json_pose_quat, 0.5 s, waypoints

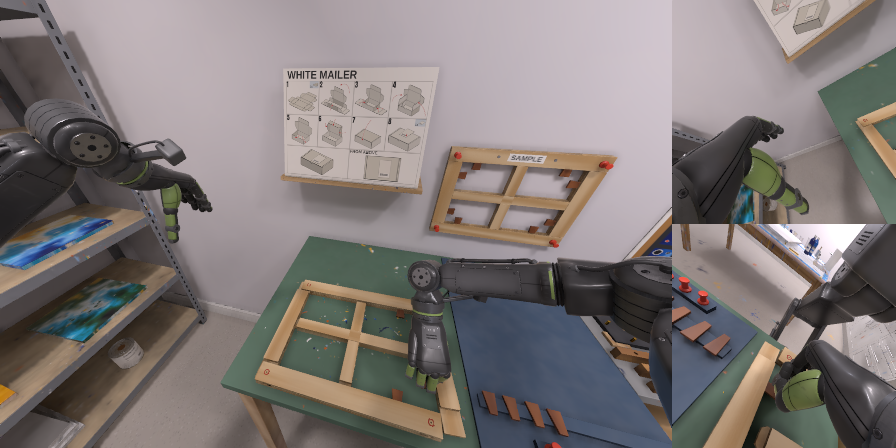R 352 -193 47, -3 -9 -100, -99 13 1, 0, tips 32 55 85, 17 51 126, 6 44 82, -10 41 80, -26 41 78. L 502 331 337, 1 0 -100, -100 0 -1, 96, tips 15 12 123, 21 -106 124, 4 -106 125, -13 -107 122, -28 -104 102. Base. Camera 112 5 589, 84 4 -54, 5 -100 0
{"right": {"position": [0.352, -0.193, 0.047], "rotation": [0.040, 0.659, -0.751, 0.026], "gripper": 0.000, "thumb": [0.032, 0.055, 0.085], "index": [0.017, 0.051, 0.126], "middle": [0.006, 0.044, 0.082], "ring": [-0.010, 0.041, 0.080], "little": [-0.026, 0.041, 0.078]}, "left": {"position": [0.502, 0.331, 0.337], "rotation": [0.003, -0.706, 0.708, -0.004], "gripper": 0.096, "thumb": [0.015, 0.012, 0.123], "index": [0.021, -0.106, 0.124], "middle": [0.004, -0.106, 0.125], "ring": [-0.013, -0.107, 0.122], "little": [-0.028, -0.104, 0.102]}, "base": [0.000, 0.000, 0.000]}

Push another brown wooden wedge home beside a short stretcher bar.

{"right": {"position": [0.354, -0.196, 0.058], "rotation": [0.034, 0.656, -0.754, 0.025], "thumb": [0.022, 0.045, 0.080], "index": [0.017, 0.049, 0.125], "middle": [0.006, 0.043, 0.074], "ring": [-0.010, 0.040, 0.066], "little": [-0.023, 0.038, 0.059]}, "left": {"rotation": [0.004, -0.706, 0.708, -0.004]}}
